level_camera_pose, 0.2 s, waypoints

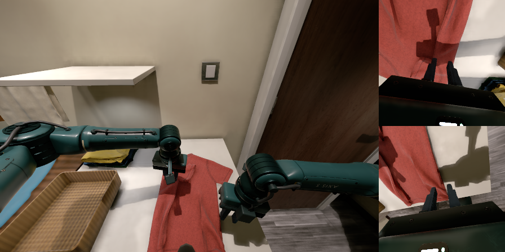R 119 428 182, -20 98 1, 97 20 -14, 26. L -72 427 318, -7 99 11, -99 -8 10, 26. Base. Head -1 31. Camera 508, 0 52 85, 100 0 0
R530607295480598501597520486026 L482607329493599511401492510026 B500500500 E500500

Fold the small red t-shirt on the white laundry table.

R538607302487599501597513482026 L482607320498600508400497508026
